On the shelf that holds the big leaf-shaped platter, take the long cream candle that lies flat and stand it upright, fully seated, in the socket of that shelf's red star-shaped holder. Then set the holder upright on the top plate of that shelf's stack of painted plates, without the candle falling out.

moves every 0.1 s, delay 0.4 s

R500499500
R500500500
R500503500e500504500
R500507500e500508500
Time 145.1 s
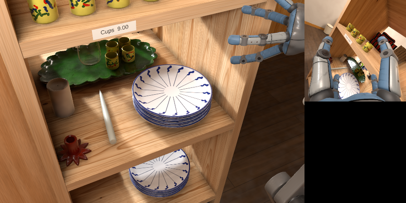C544 R540572371407507536537511592126t500427623i572500623m500572623r428500623e597505376

R500511499e500512500
R500514499e500514500
R499517500e499517500
R499520500e499520500
R500523500e500523500
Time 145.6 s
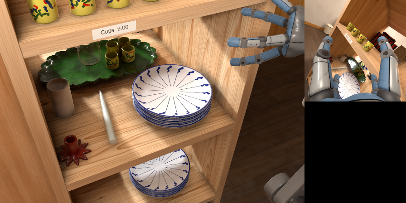C544 R540574371407507536537511592126t500427623i572500623m500572623r428500623e597507376

R500526500e501527501
R500520500e500521500
R500518500e500519500
R500518499e500518500
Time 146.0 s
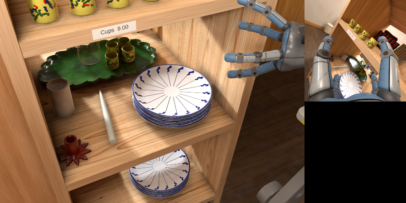C544 R540582371407507536537511592126t500427623i572500623m500572623r428500623e596515376

R500518499e500519500
R500518500e500518500
R500517500e499517500
R499518500e499519500
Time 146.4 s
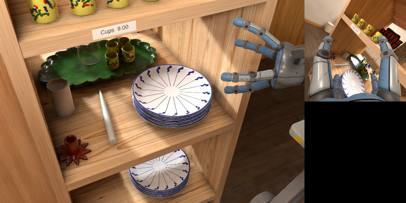C544 R540591371407507536537511592126t500427623i572500623m500572623r428500623e597525377

R499519500e499519500
R500520500e500521500
R500518499e501518500
R500517500e500517500
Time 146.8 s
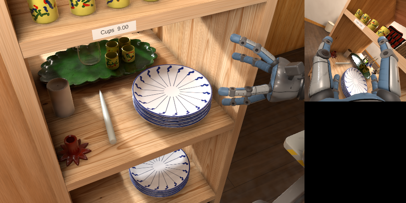C544 R540600371407507536537511592126t500427623i572500623m500572623r428500623e597534376

R500518500e500518500
R500520500e500521500
R500520499e500521500
R500519500e500520500
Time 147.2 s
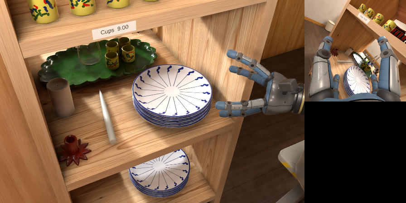C544 R540609371407507536537511592126t500427623i572500623m500572623r428500623e597542377

R500518500e500519500
R500517500e500517500
R499519500e499520500
R499519500e499520500
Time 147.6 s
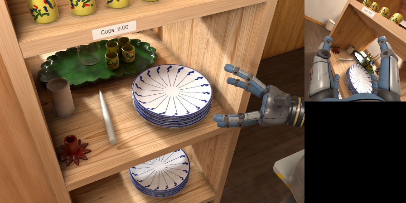C544 R540618371407507536537511592126t500427623i572500623m500572623r428500623e597551377

R500519500e500520500
R500518499e501519500
R500518499e500518500
R500519500e500519500
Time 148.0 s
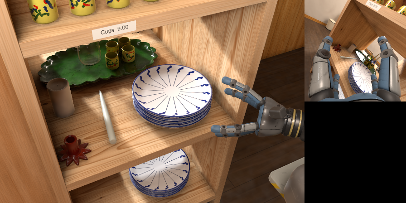C544 R540625371407507536537511592126t500427623i572500623m500572623r428500623e597559377

R500520500e500520500
R500521500e500522500
R500520500e500521500
R500518500e500518500
